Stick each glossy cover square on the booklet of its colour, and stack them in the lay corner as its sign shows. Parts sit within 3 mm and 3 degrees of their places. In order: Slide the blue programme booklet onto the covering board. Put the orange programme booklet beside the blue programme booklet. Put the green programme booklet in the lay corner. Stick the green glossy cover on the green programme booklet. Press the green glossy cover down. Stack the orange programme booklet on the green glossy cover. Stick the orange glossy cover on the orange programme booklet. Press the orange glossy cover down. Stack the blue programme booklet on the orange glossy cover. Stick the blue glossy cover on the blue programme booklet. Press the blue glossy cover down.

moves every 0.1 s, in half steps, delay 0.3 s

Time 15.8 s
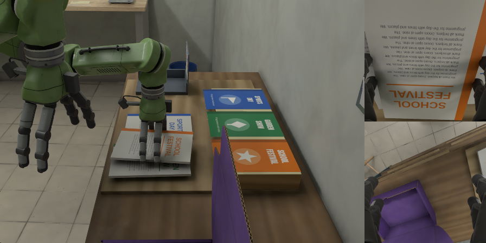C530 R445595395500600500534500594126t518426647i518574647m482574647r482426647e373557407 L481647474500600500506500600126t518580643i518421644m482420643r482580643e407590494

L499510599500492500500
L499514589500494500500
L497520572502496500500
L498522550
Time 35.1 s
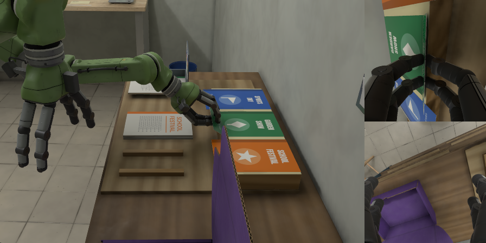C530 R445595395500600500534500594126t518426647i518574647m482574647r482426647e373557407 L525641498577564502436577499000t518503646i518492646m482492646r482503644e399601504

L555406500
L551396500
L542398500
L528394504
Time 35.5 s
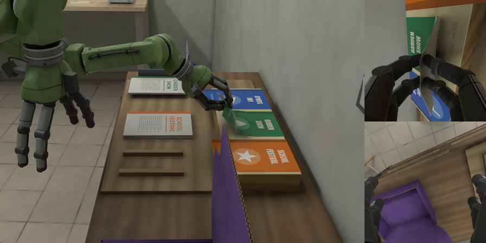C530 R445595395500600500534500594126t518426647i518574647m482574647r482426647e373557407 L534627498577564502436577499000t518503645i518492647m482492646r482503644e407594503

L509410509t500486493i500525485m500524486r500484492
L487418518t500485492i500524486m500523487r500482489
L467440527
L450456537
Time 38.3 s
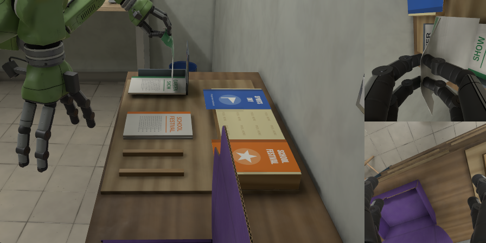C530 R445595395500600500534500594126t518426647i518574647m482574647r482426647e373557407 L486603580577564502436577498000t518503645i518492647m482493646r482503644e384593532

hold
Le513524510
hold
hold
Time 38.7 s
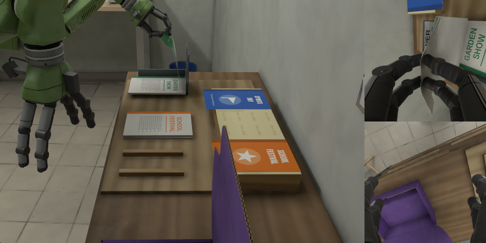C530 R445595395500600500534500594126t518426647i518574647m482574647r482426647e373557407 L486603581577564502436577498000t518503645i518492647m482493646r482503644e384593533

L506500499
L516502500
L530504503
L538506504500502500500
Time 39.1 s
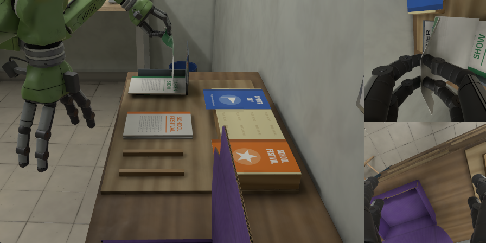C530 R445595395500600500534500594126t518426647i518574647m482574647r482426647e373557407 L486603581577564502436577498000t518503645i518492647m482493646r482503644e385594533

L536506503
L526508502
L502510500
L476518500
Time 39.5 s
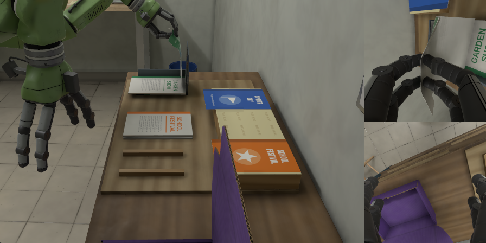C530 R445595395500600500534500594126t518426647i518574647m482574647r482426647e373557407 L493605581576565501435576499000t518503645i518492647m482493646r482503644e389592535

L450524498
L432532498
L426538497
L428544497
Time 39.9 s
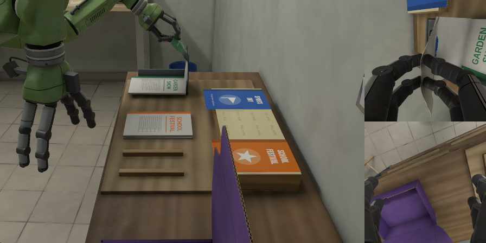C530 R445595395500600500534500594126t518426647i518574647m482574647r482426647e373557407 L493608582576564501436576499000t518503645i518492647m482492646r482503644e389593535

L432550498
L434556498
L438560499
L441562499
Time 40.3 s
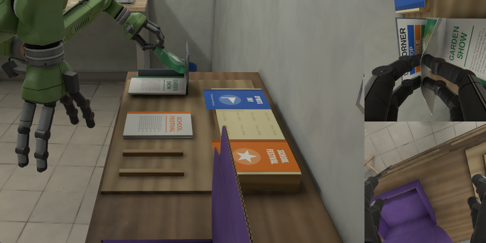C530 R445595395500600500534500594126t518426647i518574647m482574647r482426647e373557407 L478617581577564501436577499000t518503645i518492647m482493646r482503644e379599530

L448564498
L454562497
L462560498
L468552499
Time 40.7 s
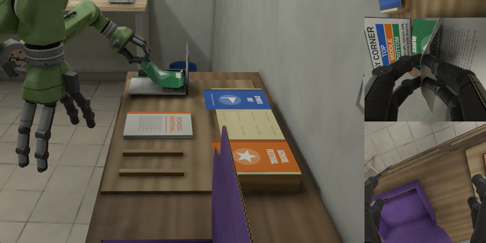C530 R445595395500600500534500594126t518426647i518574647m482574647r482426647e373557407 L466630581577564501436577499000t518503645i518492647m482493646r482503644e370604524

L476536498
L484524500
L492510499
L496502499
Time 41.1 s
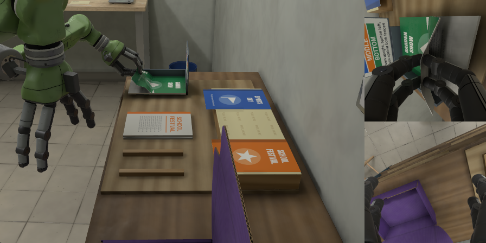C530 R445595395500600500534500594126t518426647i518574647m482574647r482426647e373557407 L459641581577564501436577499000t518503645i518492647m482492646r482503644e365608519

hold
hold
Lt500489494i500519490m500518490r500488494
Lt500496498i500507497m500507497r500496498
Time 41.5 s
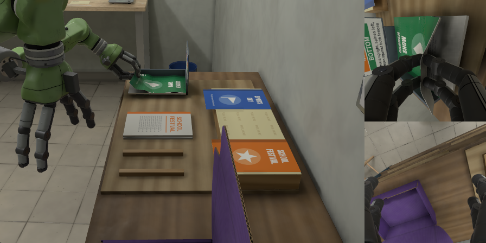C530 R445595395500600500534500594126t518426647i518574647m482574647r482426647e373557407 L457644581577564501436577499000t519503645i518492647m482492646r482503644e364609518

Lt500501500i500499500m500499500r500501500
Lt500501500i500499500m500499500r500501500
Lt500502500i500498500m500498500r500502500
Lt500502500i500498500m500498500r500502500
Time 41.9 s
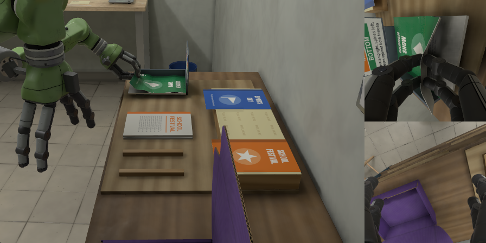C530 R445595395500600500534500594126t518426647i518574647m482574647r482426647e373557407 L457644581577564501436577499000t519504646i518492647m482492646r482504644e364609518

Lt500507500i500495499m500495499r500506500
Lt500513501i500490500m500489500r500513502
Lt500515501i500488500m500488500r500515502
Li500491500r500512502
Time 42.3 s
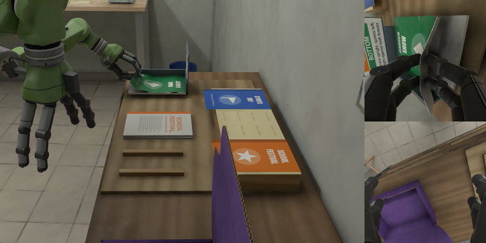C530 R445595395500600500534500594126t518426647i518574647m482574647r482426647e373557407 L457644581577564501436577499001t519506646i518489647m482489647r482506644e364609518

Lt500506500m500496500r500507501
hold
L494498499r500502500
L476494498
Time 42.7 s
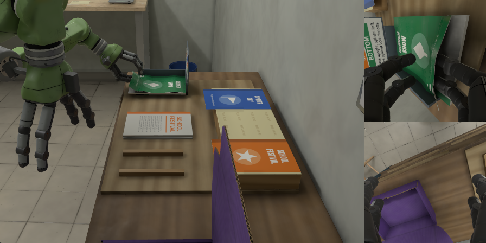C530 R445595395500600500534500594126t518426647i518574647m482574647r482426647e373557407 L457644581577564501436577499027t519521647i518478647m482478646r482520646e364609518

L456490497
L446486498
L448486498
L466492499
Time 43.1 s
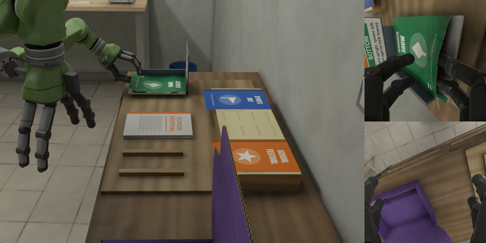C530 R445595395500600500534500594126t518426647i518574647m482574647r482426647e373557407 L455643581576564501436576499030t519523647i518477647m482477646r482523647e363609518

hold
hold
L500498500
L500498500
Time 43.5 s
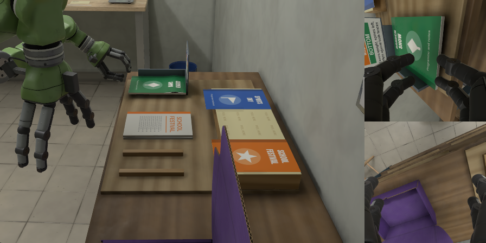C530 R445595395500600500534500594126t518426647i518574647m482574647r482426647e373557407 L446641581577564501436577499030t519523647i518477647m482477646r482523647e360608514

L514498500
L533500499
L557504499
L575510501
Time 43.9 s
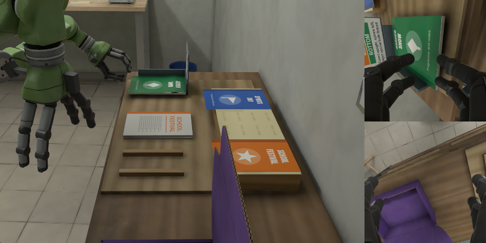C530 R445595395500600500534500594126t518426647i518574647m482574647r482426647e373557407 L447642581577564501436577499030t519523647i518477647m482477646r482523647e360608514

L577518502
L571520501
L565516500
L567508500
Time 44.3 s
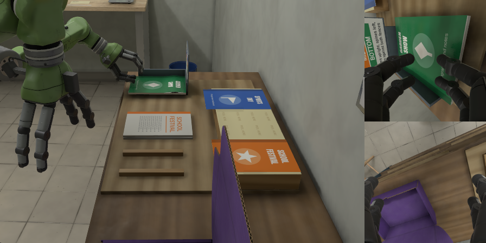C530 R445595395500600500534500594126t518426647i518574647m482574647r482426647e373557407 L460643581577564501436577499030t519523647i518477647m482477646r482523647e364608519

L571506499
L575504499r500503501
L577504500r500504501
L573504501
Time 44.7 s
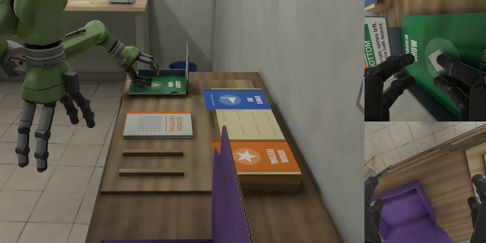C530 R445595395500600500534500594126t518426647i518574647m482574647r482426647e373557407 L474646582576564501436576499030t519523647i518477647m482477646r482520646e372608525

L557504501r500505501
L539504498r500506501
L518504499
Lr500506502
